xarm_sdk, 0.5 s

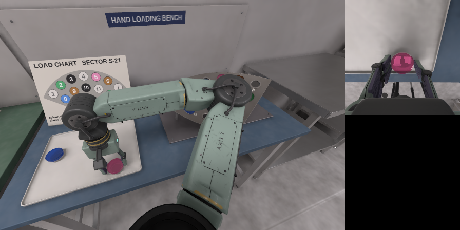R 473 210 886, -1 0 -100, 31 -95 0, 56. Base. Head 0 42. Camera 239 0 1336, 74 0 -67, 0 -100 0
arm.set_servo_cartesian([472.6, 209.8, 885.9, -179.9, 0.4, 17.8])
arm.set_gripper_position(397)
base.move(0.0, 0.0, 0.0)
head.move(0.1, 42.3)

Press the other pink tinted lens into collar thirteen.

arm.set_servo_cartesian([486.4, 184.0, 939.8, -179.1, -0.6, 16.3])
arm.set_gripper_position(333)
